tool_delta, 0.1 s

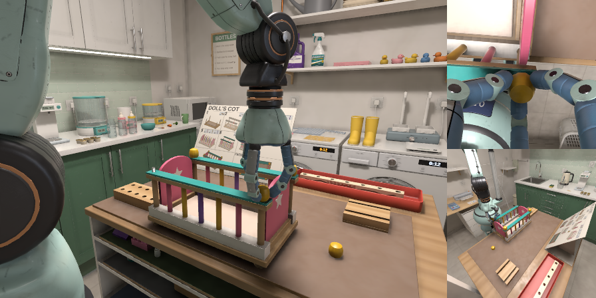R 68 186 435, 0 100 0, 51 0 -86, 21, tips 0 -18 146, 16 9 147, -18 7 147. Base. Camera 354, 0 24 97, 100 1 0

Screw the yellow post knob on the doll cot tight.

R499501499500500523485t500513494i481493490m516491492 B500500500
